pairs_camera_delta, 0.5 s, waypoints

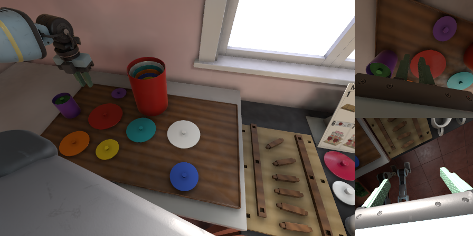R 355 155 167, 0 61 79, 92 31 -25, 110. L -366 -140 649, 0 62 79, 99 11 -9, 21. Base. Head 24 52. Camera 543, 0 -62 -79

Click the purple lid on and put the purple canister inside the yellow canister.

R: position x=+0 y=+0 z=+0 | L: position x=+65 y=-6 z=+58 rotation rx=-0.2 ry=-19.9 rz=-25.4 | head pan=+0.0 tilt=-0.2
